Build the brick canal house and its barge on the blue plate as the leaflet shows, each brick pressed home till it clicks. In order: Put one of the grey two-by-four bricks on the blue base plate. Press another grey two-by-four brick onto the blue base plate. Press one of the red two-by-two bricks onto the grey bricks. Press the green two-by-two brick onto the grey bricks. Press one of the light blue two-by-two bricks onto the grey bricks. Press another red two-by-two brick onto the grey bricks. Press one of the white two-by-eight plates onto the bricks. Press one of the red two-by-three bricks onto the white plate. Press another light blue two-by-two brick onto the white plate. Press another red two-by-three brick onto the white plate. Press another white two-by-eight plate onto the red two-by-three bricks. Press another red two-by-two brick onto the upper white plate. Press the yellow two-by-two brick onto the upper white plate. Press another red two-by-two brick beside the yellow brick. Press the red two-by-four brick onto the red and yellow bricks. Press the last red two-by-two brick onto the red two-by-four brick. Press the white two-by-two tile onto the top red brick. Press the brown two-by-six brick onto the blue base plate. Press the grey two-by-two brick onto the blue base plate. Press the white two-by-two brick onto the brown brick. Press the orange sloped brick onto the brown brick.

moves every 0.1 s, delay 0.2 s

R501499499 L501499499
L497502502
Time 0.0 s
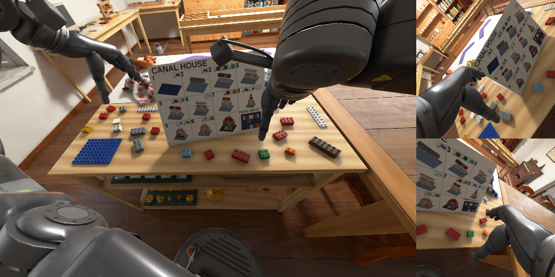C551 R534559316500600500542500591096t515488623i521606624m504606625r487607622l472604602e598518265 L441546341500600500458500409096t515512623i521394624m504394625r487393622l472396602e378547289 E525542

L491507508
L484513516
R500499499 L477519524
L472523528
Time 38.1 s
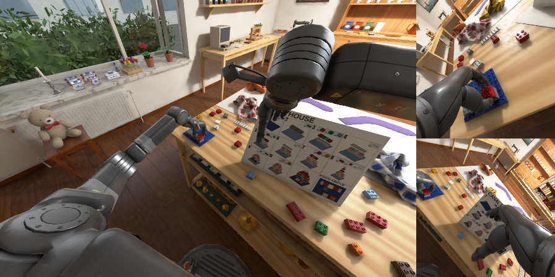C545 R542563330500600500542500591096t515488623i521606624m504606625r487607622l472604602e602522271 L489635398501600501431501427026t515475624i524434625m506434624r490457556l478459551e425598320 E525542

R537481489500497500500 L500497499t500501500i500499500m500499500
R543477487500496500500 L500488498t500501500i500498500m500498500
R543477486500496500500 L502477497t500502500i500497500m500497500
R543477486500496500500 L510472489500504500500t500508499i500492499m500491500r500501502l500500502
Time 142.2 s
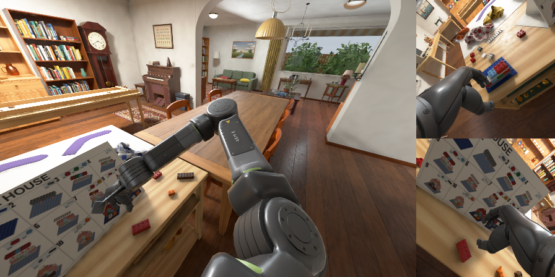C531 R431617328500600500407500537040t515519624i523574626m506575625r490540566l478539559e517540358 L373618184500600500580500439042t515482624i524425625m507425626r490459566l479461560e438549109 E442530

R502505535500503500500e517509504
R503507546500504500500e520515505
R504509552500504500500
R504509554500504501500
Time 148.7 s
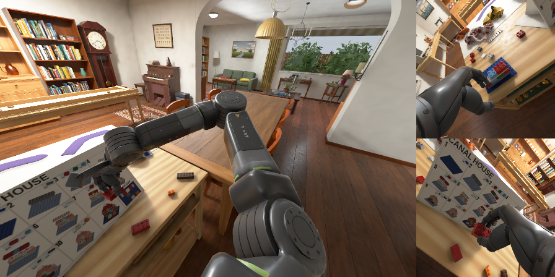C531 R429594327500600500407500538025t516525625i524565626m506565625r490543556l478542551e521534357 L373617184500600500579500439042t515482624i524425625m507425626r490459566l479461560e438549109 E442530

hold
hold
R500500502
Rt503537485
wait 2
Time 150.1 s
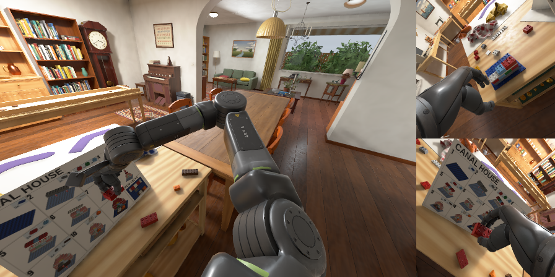C531 R429594327500600499407500538025t515525624i524564626m506565625r490543556l478542551e520534356 L373617184500600500580500439042t515482624i524425625m507425626r490459566l479461560e437549109 E442530

B509555499
B509558499
B510560499
B511563498
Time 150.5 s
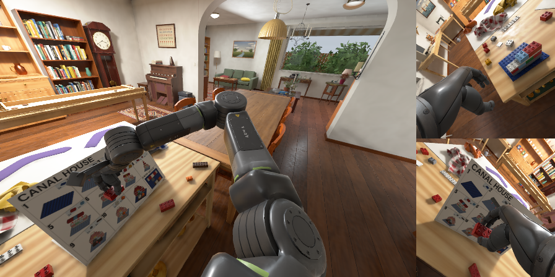C531 R429594328500600500407500538025t515525624i524564626m506565625r490543556l478542551e521534357 L373617184500600500579500439042t515482624i524425625m507425626r490459566l479461560e438549109 E442530

B510562498
B510562499
B510559499
B510557499
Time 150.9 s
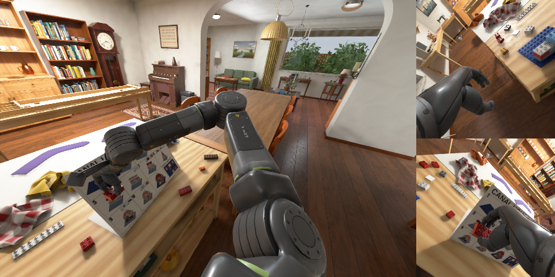C531 R429594328500600500407500538025t515525624i524564626m506565625r490543556l478542551e523534360 L373617184500600500579500439042t515482624i524425625m507425626r490459566l479461560e441549112 E442530

B509552499
B508548499
B507542499
B506536499
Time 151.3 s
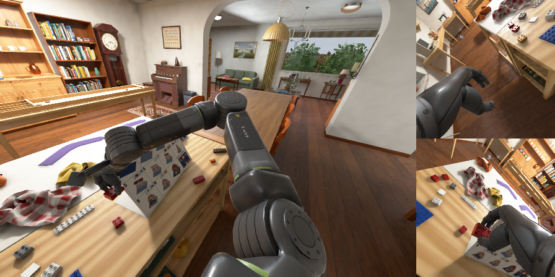C531 R429594328500600500407500538025t515525624i524564626m506565625r490543556l478542551e522534358 L373617185500600500580500439042t515482624i524425625m507425626r490459566l479461560e439549110 E442530

B505528499
B503520499
B502512500
hold
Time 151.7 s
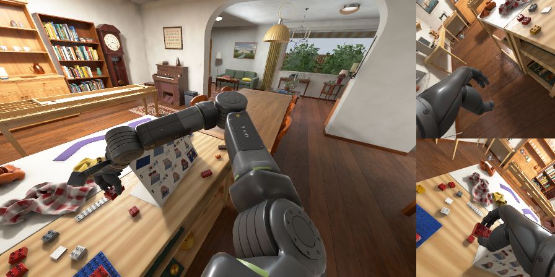C531 R430594328500600500407500538025t515525624i524564626m506565625r490543556l478542551e523534358 L373617185500600500579500439042t515482624i524425625m507425626r490459566l479461560e439549111 E442530

hold
B500500500
E510504
E535513
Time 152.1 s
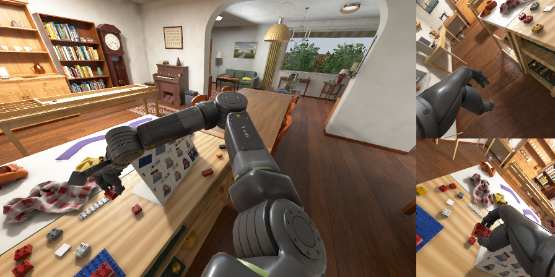C531 R429594328500600499407500538025t515525624i524564626m506565625r490543556l478542551e521534357 L373617185500600500579500439042t515482624i524425625m507425626r490459566l479461560e438549109 E442530

E568525
E599536
E619543
E622544
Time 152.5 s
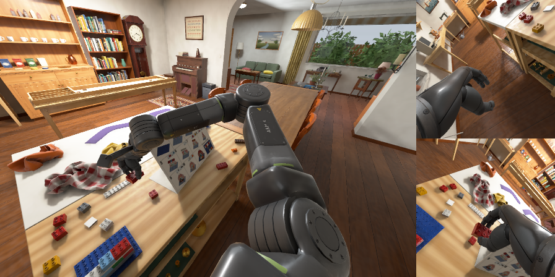C537 R454592343500600500419500558025t515525624i524564626m506565625r490543556l478542551e550532350 L366615217500600500563500422042t515482624i524425625m507425626r490459566l479461560e412547129 E455535

E608539
E579529
hold
hold
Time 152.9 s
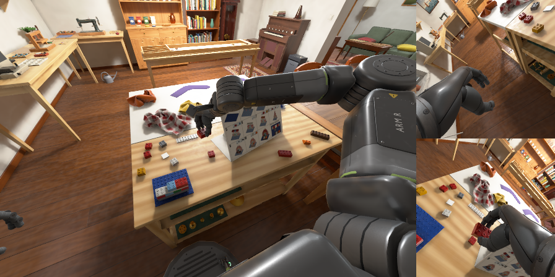C548 R515589355500600500457500590025t515525624i524564626m506565625r490543556l478542551e602529314 L376612287500600500518500402042t515482624i524425625m507425626r490459566l479461560e373543188 E484545

hold
hold
hold
hold
hold
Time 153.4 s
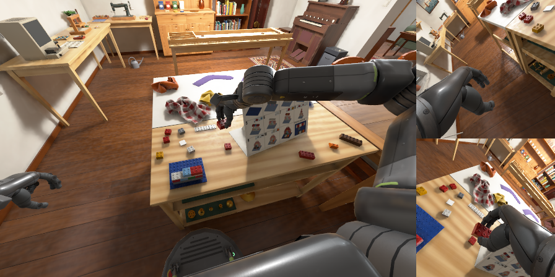C549 R520589355500600500461500592025t515525624i524564626m506565625r490543556l478542551e605528311 L378612293500600500514500401042t515482624i524425625m507425626r490459566l479461560e372543193 E487546

R492503494500501500500
R482508486500502500500
R470514477500504500500
R462517472500505500500
R458519469500506500500
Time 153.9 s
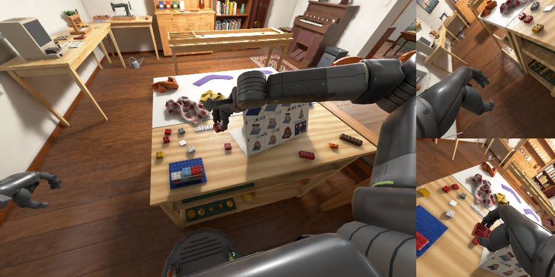C549 R510593348500600500465500594025t515525624i524564626m506565625r490543556l478542551e599528315 L378612293500600500514500401042t515482624i524425625m507425626r490459566l479461560e371543193 E487546

R458519468500506500500e445500523
R458519468500506500500e442501520
R458519468500506501500e438505516
R459520469500505501500
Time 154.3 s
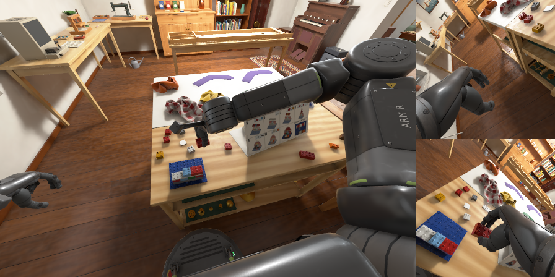C549 R492601334500600500473500596025t515525624i524564626m506565625r490543556l478542551e576528325 L378612293500600500514500401042t515482624i524425625m507425626r490459566l479461560e372543193 E487546

R460522470500505500500
R465526473500505500500
R472528478500504501500
R484525487
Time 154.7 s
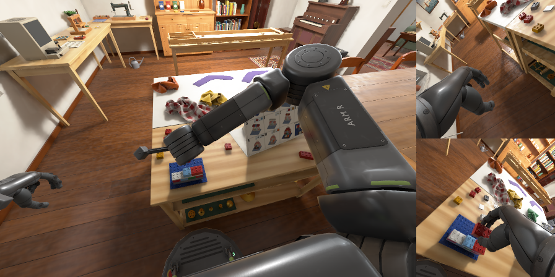C549 R476612322500600500480500598025t515525624i524564626m506565625r490543556l478542551e551534329 L379612293500600500514500401042t515482624i524425625m507425626r490459566l479461560e372543194 E487546

R495519495500501500500
R501511500
R502505500
R501502500
